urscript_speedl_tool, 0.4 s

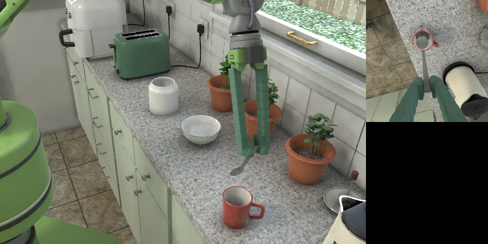R 161 479 648, 11 92 -37, 96 0 29, 13. Camera 768, 0 54 84, 100 -1 0

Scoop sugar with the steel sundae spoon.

speedl(in_tool([0.193, -0.012, -0.121, -0.02, -0.03, -0.02]), a=5)
rq_move(254)
